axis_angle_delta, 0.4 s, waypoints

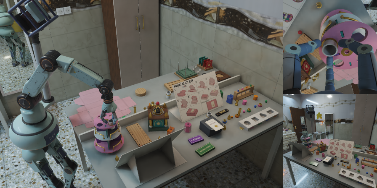R 536 76 247, 1 -1 -100, -91 42 -1, 45, tips 0 -31 147, 26 15 147, -27 15 147. Base. Camera 1193 -986 1271, -32 77 -56, 93 36 -4

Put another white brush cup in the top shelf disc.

position: -1.8 -6.9 4.8; rotation: 0.04 0.03 -1.00 8.3; gripper: 4.9; thumb: 0.0 -0.2 0.0; index: 0.2 0.1 0.0; middle: -0.2 0.1 0.0
